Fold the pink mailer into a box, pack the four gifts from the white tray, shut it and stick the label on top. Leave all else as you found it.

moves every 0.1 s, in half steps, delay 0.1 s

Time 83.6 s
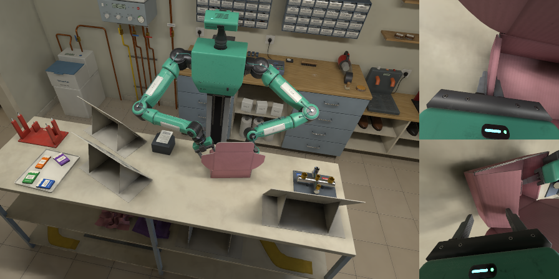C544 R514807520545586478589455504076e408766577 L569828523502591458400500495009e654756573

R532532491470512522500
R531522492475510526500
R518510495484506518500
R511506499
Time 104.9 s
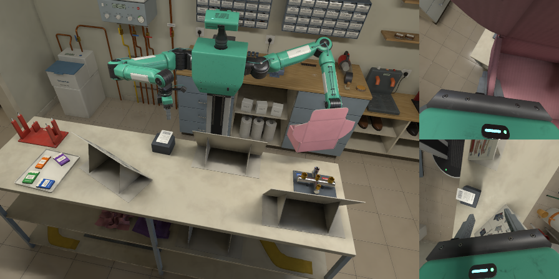C544 R451735534500600501531500405070e379703588 L690791552507591458401500484009e676690653

R496498505
hold
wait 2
B499497501
B498492502
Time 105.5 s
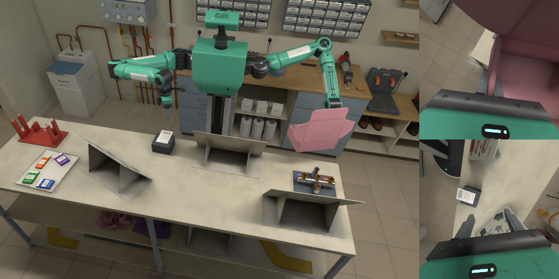C544 R451735534500600501531501405070e378703589 L690791552507591458401500484009e675690653

B497487503
R492500506 B496482505
B494477507
B493472508
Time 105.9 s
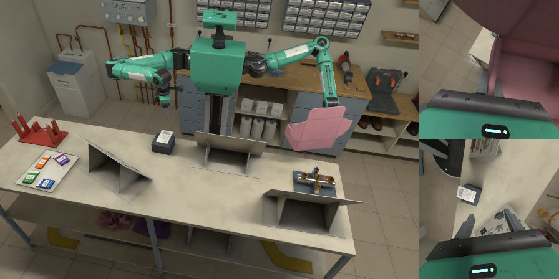C544 R447735535500600501532501405070e374704590 L687791556507591458402500483009e671690656

B492467509
B491462510
B490458512
B489454513
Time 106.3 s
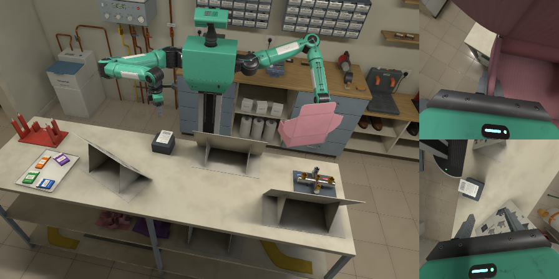C544 R438735539500600501534501406070e363704591 L676792566508591458402500480009e657690666

B488450514
B487446515
B486443516
B486440516
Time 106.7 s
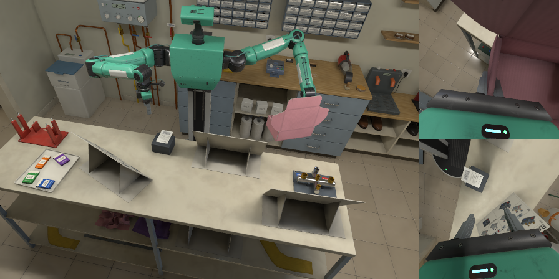C544 R420735544500600501539501408070e340704593 L657791582510591459403500475009e630690683

B485437517
B484434519
B484432519
R497498503 B484430519
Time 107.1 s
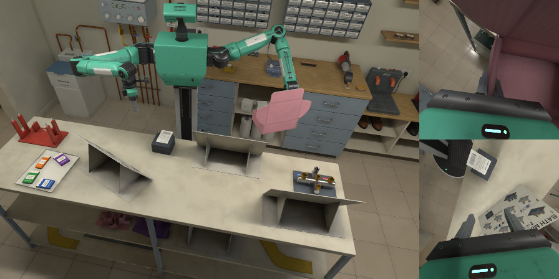C544 R400735549500600501544501410070e317704594 L634791600513591459405500470009e602690700

B484429520
B483428520
B483427520
B483427520
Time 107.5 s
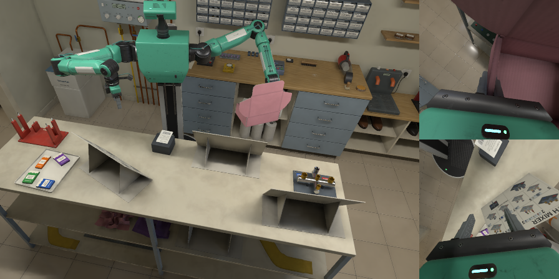C544 R379735553500600501548501412070e298704593 L611791616515591460406500465009e577690712

B483427521
B483427521
B483428520
B483429519
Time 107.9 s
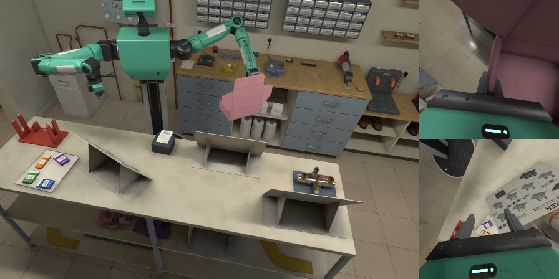C544 R353735556500600501554500416070e266704590 L580791635517591461409500459009e535690730

B484430519
B484432519
B485435518
B485438518
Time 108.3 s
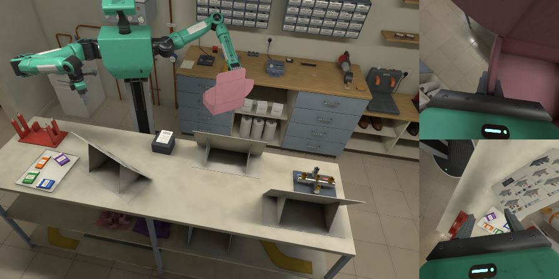C544 R330735558500600501559500419070e242704587 L552791650520591462411500454009e503690742

B486440517
B486443516
B487447514
B488451514
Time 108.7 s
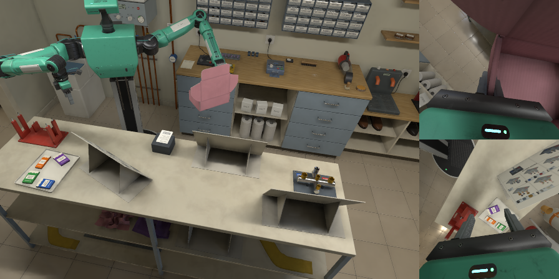C544 R311735558500600501563500422070e222703583 L528791661522591463414500449009e475690750

B490454513
B490458512
B491464510
B492468509
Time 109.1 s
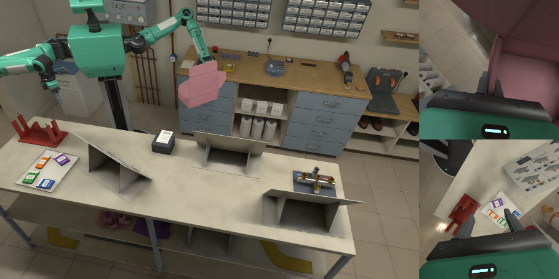C544 R298735557500600501565500424070e210704580 L511791667523591464416500446009e459690754

B493473507
B494478506
B496483505
B497487504
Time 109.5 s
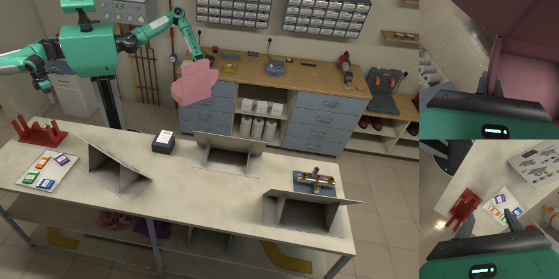C544 R288735557500600501567500426070e199704577 L499791672524591465417500444009e443690758

B499493502
hold
hold
hold
